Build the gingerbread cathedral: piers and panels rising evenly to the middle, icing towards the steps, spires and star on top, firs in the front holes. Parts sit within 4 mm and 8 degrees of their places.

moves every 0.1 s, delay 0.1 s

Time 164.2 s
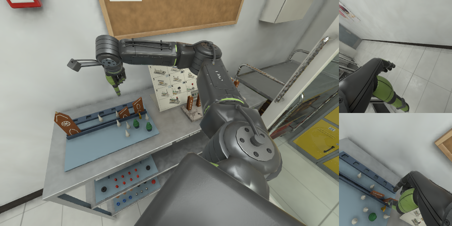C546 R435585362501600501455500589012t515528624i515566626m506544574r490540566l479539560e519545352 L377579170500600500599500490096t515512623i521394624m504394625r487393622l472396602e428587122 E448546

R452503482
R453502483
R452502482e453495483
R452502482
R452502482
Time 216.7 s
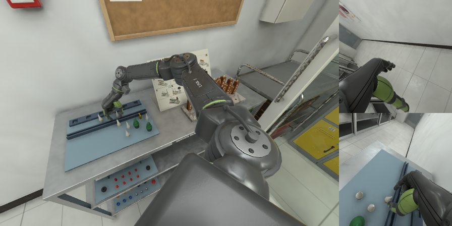C546 R429623358508599487410501456020t515522624i515572625m506544574r490540566l479539560e511556351 L377579170500600500599500490096t515512623i521394624m504394625r487393622l472396602e427587122 E448546

R499528501
R499529501500501501500
R500524500e496510498
R501516499
R500508500500500500500
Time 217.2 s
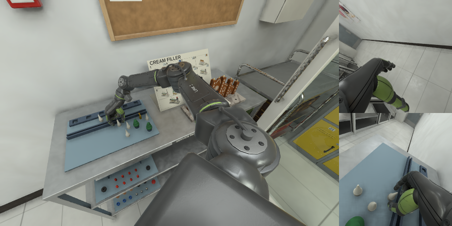C546 R428636358507599486410500457020t515522624i515572625m506544574r490540566l479539560e508563350 L377580170500600500599500490096t515512623i521394624m504394625r487393622l472396602e428587122 E448546

hold
hold
hold
Rt500504500i500495500
hold
Rt500504500i500494500
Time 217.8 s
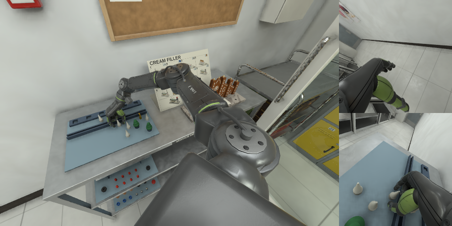C546 R428637359507599486410500456017t515524624i515569626m507544574r490540566l479539560e508563350 L377580170500600500599500490096t515512623i521394624m504394625r487393622l472396602e428587122 E448546

Rt500503500i500494500
Rt500503500i501494500
Rt500503500i501494500
Rt500504500i501494500
Rt500501500i500496500
